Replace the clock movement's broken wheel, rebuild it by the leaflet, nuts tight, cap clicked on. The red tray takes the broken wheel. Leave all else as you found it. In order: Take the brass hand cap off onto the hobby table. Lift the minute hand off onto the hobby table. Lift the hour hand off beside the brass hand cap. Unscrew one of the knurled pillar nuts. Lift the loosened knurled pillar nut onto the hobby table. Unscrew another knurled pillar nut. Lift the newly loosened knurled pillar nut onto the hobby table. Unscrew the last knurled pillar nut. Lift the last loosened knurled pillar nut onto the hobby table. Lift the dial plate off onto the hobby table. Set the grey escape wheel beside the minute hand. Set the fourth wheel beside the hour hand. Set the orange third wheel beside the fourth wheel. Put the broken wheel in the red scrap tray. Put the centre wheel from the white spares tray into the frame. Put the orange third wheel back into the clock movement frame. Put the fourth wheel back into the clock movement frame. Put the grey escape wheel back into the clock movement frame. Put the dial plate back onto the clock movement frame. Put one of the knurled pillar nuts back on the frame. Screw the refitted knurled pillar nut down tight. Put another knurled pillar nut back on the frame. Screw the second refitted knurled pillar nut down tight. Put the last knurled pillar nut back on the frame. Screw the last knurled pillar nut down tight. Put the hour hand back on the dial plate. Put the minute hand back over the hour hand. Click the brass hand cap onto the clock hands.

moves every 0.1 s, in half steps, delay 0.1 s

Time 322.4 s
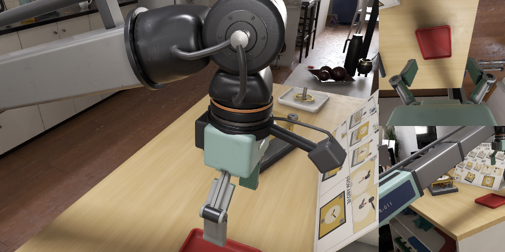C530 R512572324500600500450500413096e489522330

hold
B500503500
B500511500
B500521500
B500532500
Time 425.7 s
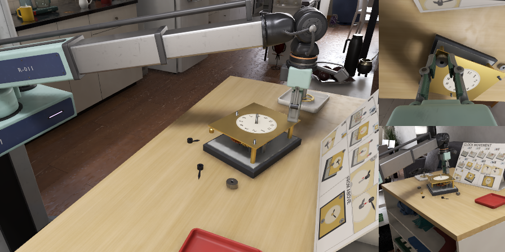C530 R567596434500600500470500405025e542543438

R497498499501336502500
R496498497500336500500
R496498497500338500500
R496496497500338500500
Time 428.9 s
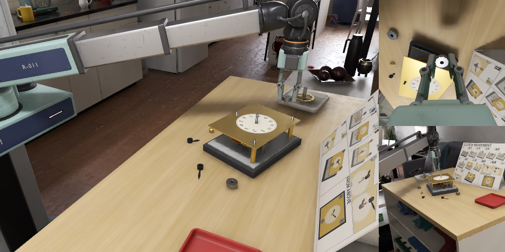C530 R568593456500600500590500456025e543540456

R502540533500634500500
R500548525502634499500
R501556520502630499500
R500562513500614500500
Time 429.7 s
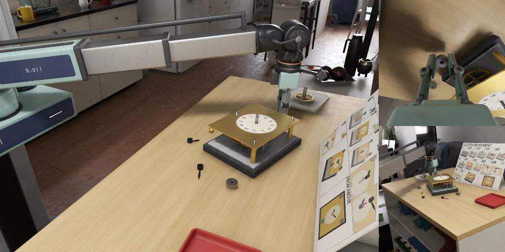C530 R568610462500600500490500401025e544555463

R498540501
R500520500
hold
hold
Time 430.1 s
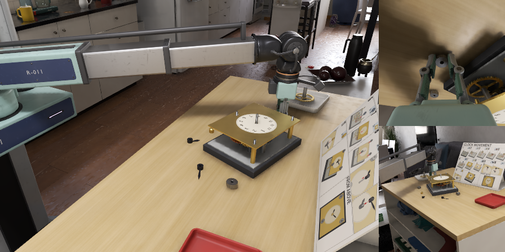C530 R568617463500600500487500401025e543561463

hold
hold
R500502500500500500517
hold
hold
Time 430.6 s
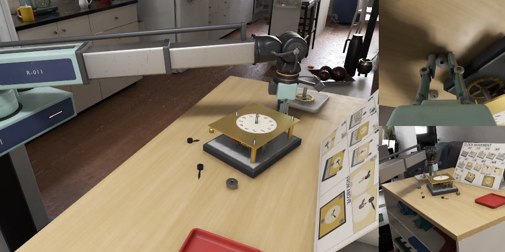C530 R568617463500600500487500401028e543562463

R500500500
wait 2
R500484500
R500464500
R500430500
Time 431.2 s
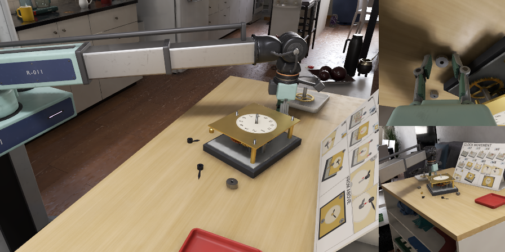C530 R568617463500600500487500401042e543561463

R497404499498500501478
R487394498493500499500
R476400497483500498500
R453422493453494493500
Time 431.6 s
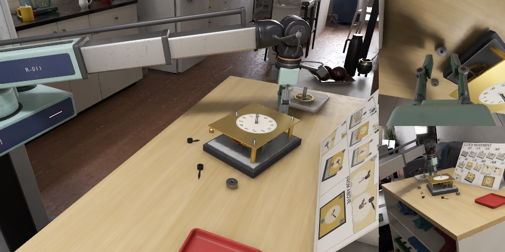C530 R568606462500600500487500401037e543550463

R433444489422488490500
R415462486398480484500
R405470483388474481500
R400472483384466478500
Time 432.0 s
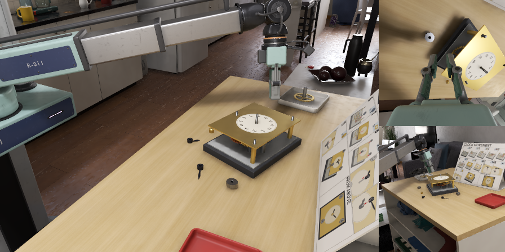C530 R559593461505594466491467406020e531544478

R397472485383458477500
R399472489385450476500
R402476491388446478500
R416496495400450483500
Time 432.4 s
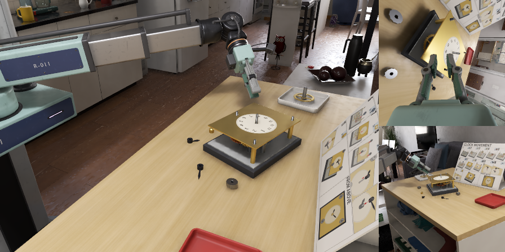C530 R545590458523562425499423436020e503560498

R434520499415456486500
R458548502441466491500
R478566505460476494500
R490568503476484497500
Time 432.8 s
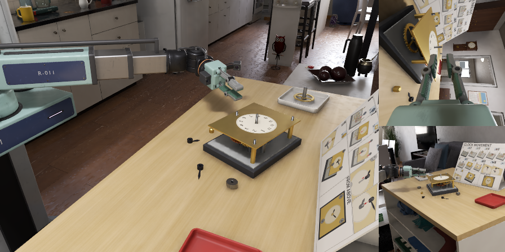C530 R531591457551511415501401488020e478583499

R496560502486490499500
R498540501
hold
R500508500
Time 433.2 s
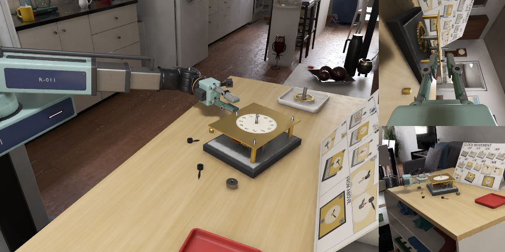C530 R530601458557500418500400500020e474596498

hold
R500500500500500500500
hold
R501500497
R509500488
R518500474
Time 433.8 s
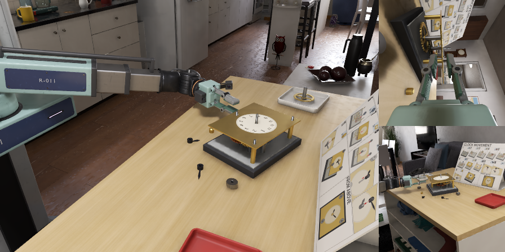C530 R530601458557500418500400500020e474597498

R527500462
R531500456
R528500460
R522500470
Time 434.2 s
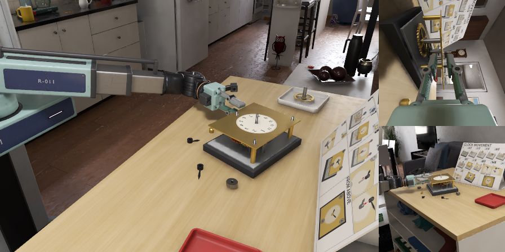C530 R534602452557500418500400500020e477597494

R513500482
hold
hold
R500500500500500500480
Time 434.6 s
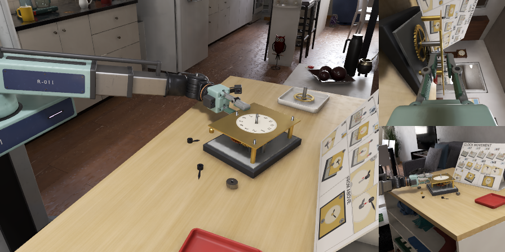C530 R536602449557500418500400500020e480597491

R500500500
hold
hold
hold
hold
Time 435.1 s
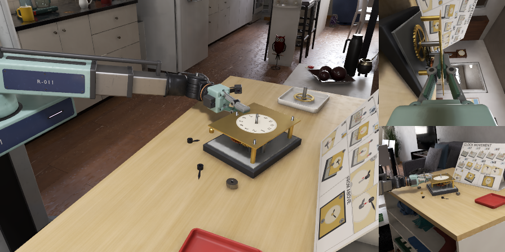C530 R536601449557500418500400500002e480597490

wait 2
R500498500497500499500
R500492500496500497500
R500482500
R500468500
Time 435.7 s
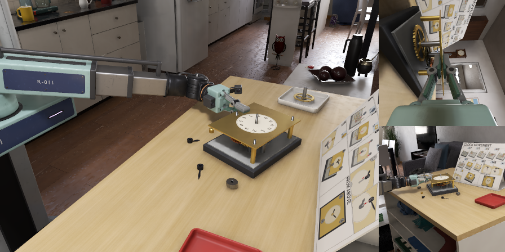C530 R537601449557499418499400501002e480597490

R500454500
R498446501
R496440505
R492442511496498497500
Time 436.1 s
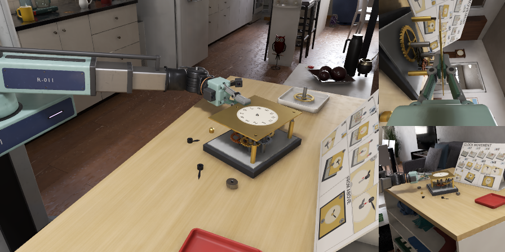C530 R537594449557499418499400501002e480593490

R483456527496494497500
R472472545497490499500
R455486568497486499500
R443494588497484499500
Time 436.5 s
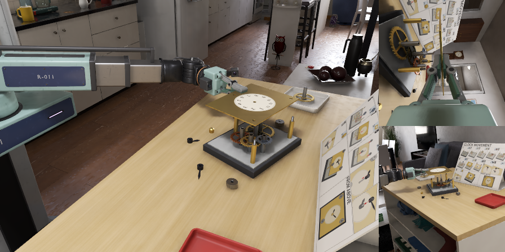C530 R534588453560498420499400501002e476587493

R436498600497482499500
R432498605497480499500
R432498605500480500500
R431500608500480500500
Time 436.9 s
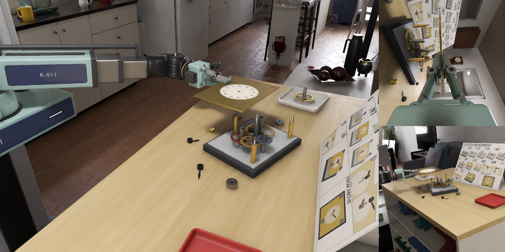C530 R524587469568498426498400502002e463586502

R431506608500478500500
R433518607497478499500
R434534601497478499500
R439552594497478499500
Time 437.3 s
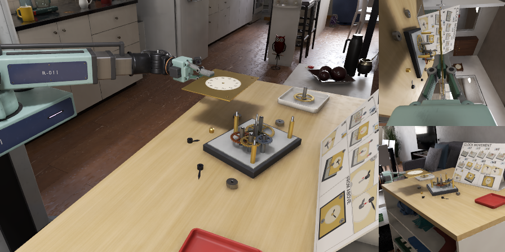C530 R513589487576498435498400501002e449587512

R444570587499478498500
R450582579499478498500
R457590568500480500500
R465592557500482500500
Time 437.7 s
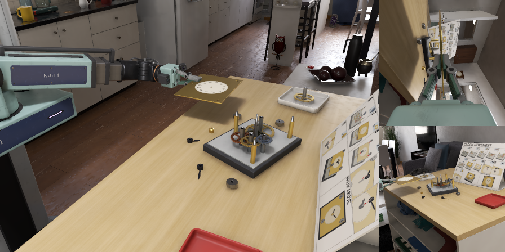C530 R505598499582497443498400501002e437595519

R476590540
R486584524
R492570511
R497554504
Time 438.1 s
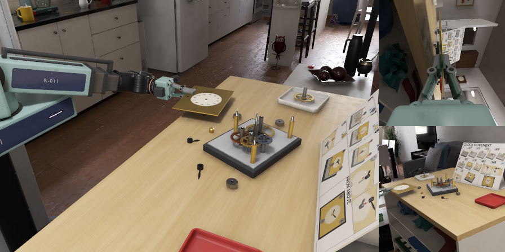C530 R500614507587498450498400501002e431606522

R498536501
R500526500
hold
hold
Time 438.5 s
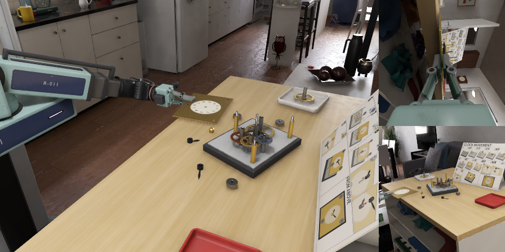C530 R500621508587498450498400501002e431612522

hold
hold
R499502498500500500514
hold
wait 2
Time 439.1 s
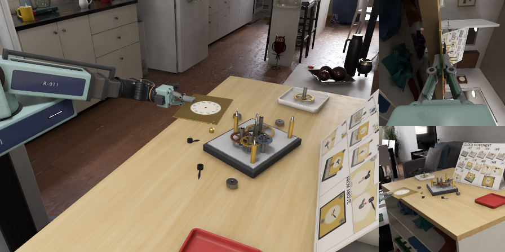C530 R500621507587498450498400501004e431613522

hold
hold
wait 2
R487500509
R471500518
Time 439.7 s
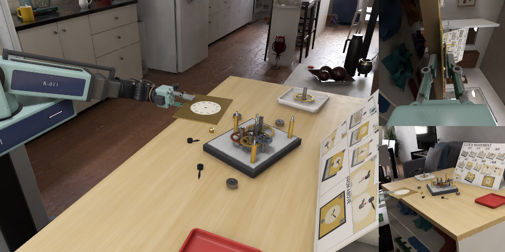C530 R499621507587498450498400501020e431613522

R453498527
R445492532
R452472526500502500500
R468446517501504502500
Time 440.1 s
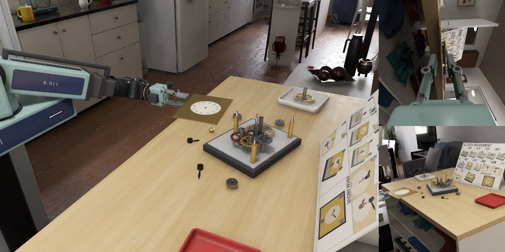C530 R492621512587498450498400501020e426613525

R487412505502506504500
R498388496505510504507
R514382472509522509500
R528390446513534516500
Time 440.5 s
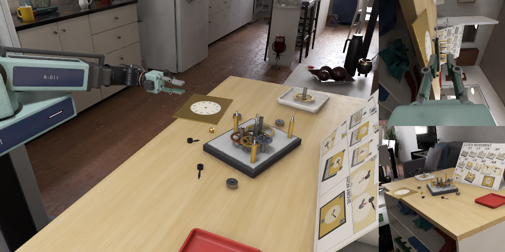C530 R490607512584500446500400499020e423602527

R546412416519546522500
R555432395524554528500
R564448383529556532500
R566456378532556535500
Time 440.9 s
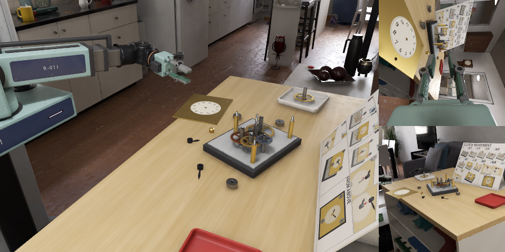C530 R496594501571514431509401489027e435584526

R568460377537552535500
R568462377540548535500
R569460379544542535500
R569460379546538534500
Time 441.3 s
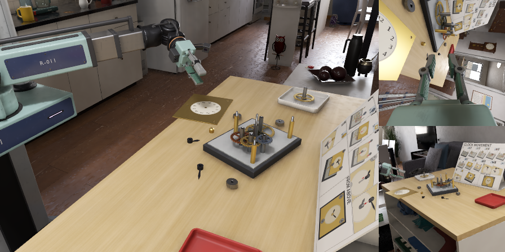C530 R506587482543540419522409466027e460566517

R571460378548534533500
R571460378551528532500
R571466380554524528500
R571474380557520526500
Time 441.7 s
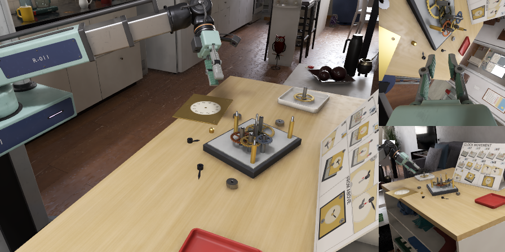C530 R519580460514570430528429435027e484548498

R571494380560514522500
R572516381562510519500
R570540385562504514500
R569558388561500508500
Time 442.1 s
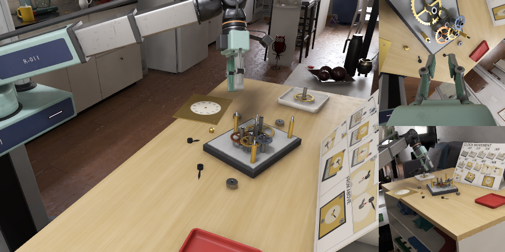C530 R530580441499590456529458414027e504535469

R567568393561496504500
R563566398558494498500
R553554417547492495500
R539540438534494495500
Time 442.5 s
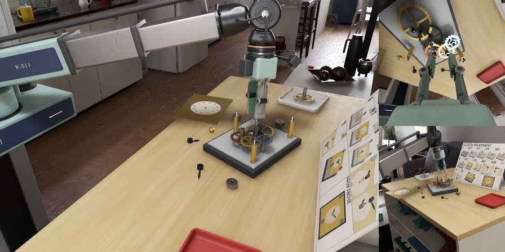C530 R541590424498599488532489406027e517538438

R524524464520496496500
hold
hold
hold
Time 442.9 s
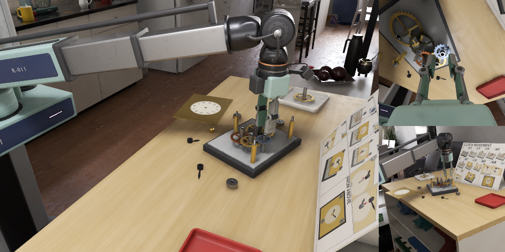C530 R545594418500600500534500406027e521542423

hold
R500516500
R500530500
R500538500
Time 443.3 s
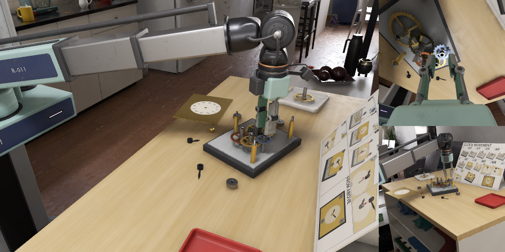C530 R545595417500600500534500406027e521542423

R500532500
R500522500
hold
hold
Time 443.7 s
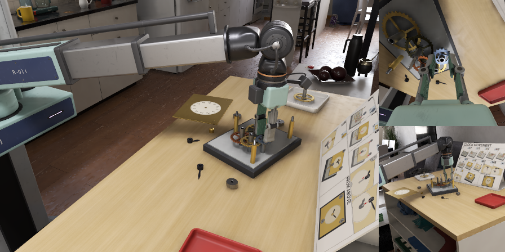C530 R545600417500600500534500406027e521547423

R500502500500500500473
R500500500
hold
hold
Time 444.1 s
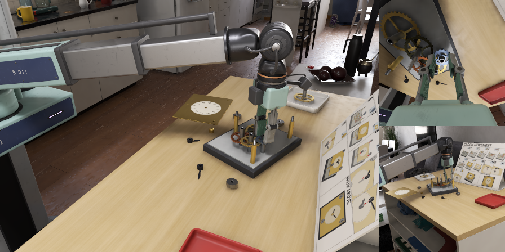C530 R545601417500600500534500406027e521548423

hold
hold
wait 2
R500484500
R500464500
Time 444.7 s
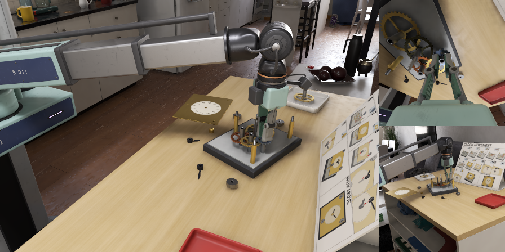C530 R545601417500600500534500406011e521548423

R500438500
R499420498
R495412496
R488416491
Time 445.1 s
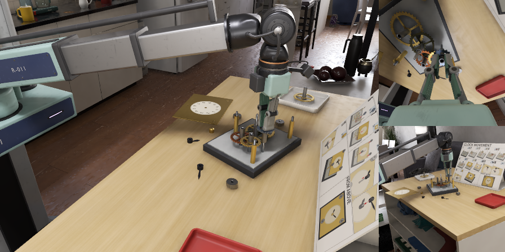C530 R545591417500600500534500406011e521541423

R472434478
R455456463
R430478442
R410494426
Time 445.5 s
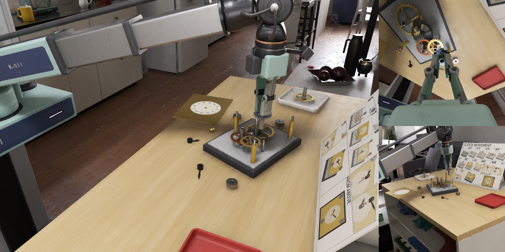C530 R540581413500600500534500406011e518531420

R398516416
R394534414
R399556418
R408574422
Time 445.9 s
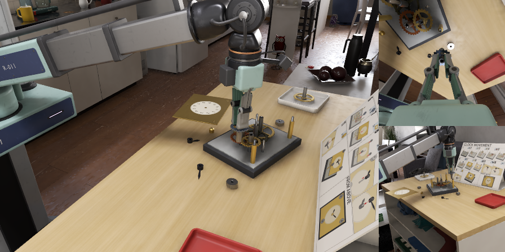C530 R524584400500600500534500406011e503532410

R422586435
R438590447
R460588467
R477578483
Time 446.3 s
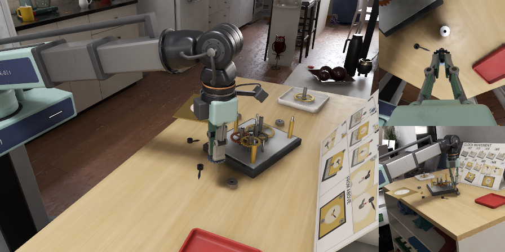C530 R512597390500600500534500406011e490543401

R490560494
R496540497
R499522498
hold
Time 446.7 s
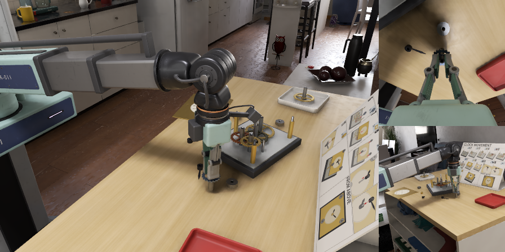C530 R510607389500600500534500406011e488553399

hold
hold
R500502500500500500516
hold
hold
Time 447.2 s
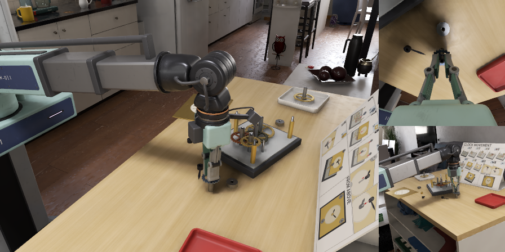C530 R510607389500600500534500406011e488554399

hold
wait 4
R500484500
R501470502
R510450510500506500500
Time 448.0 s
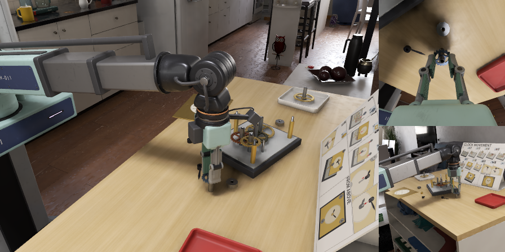C530 R510607389500600500534500406027e488554399

R520440524500514500500
R540438544500526500500
R557442563500536500500
R570448578500546500500
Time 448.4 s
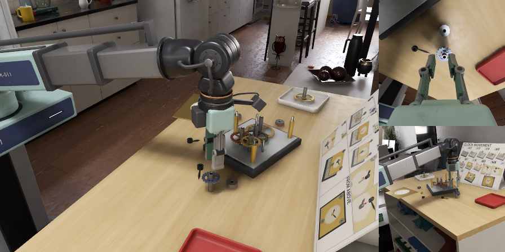C530 R512600391500600500530500405027e490546402

R580454589500552500500
R583460594500554500500
R582470592500552500500
R572490584500552500500
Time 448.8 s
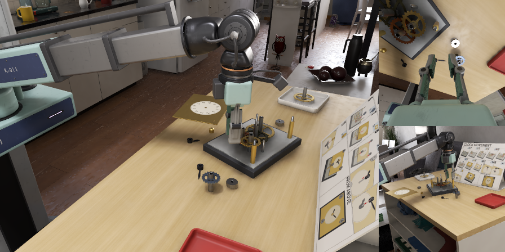C530 R523591403500600500505500400027e502539413

R561512572502550499500
R543528550502542499500
R526536527502532499500
R511528512500520500500
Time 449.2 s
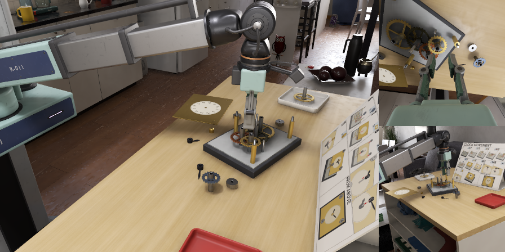C530 R535591417500600500474500403027e512539423

hold
hold
hold
hold
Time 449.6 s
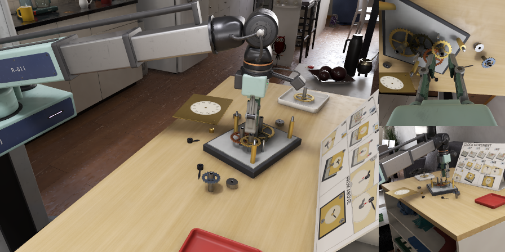C530 R537594418500600500466500406027e513542424

R500512500
R502522499
R502534499
R502538499
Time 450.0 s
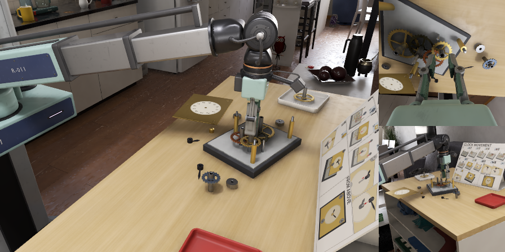C530 R537596418500600500466500406027e513543424

R500534500
R500526500
R500516500
hold
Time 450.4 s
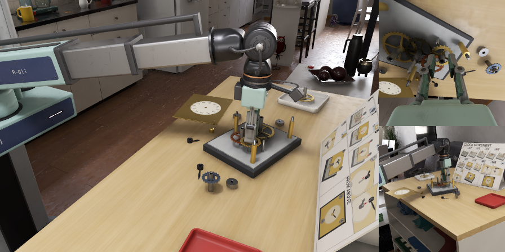C530 R537601418500600500466500406027e513548424

hold
R500500500500500500473
hold
hold
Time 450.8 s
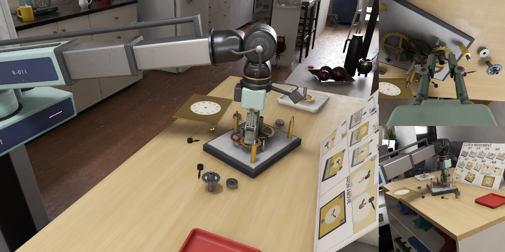C530 R537602418500600500466500406025e513549424

hold
hold
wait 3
R500484500
R500466500
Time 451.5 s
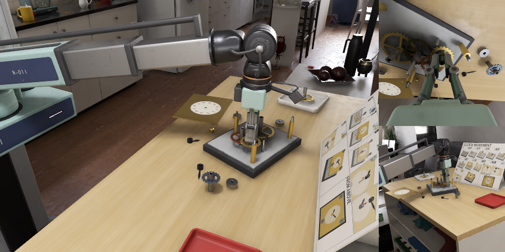C530 R537602418500600500466500406011e513549424

R500440500
R500422500
R500410500
R498412501
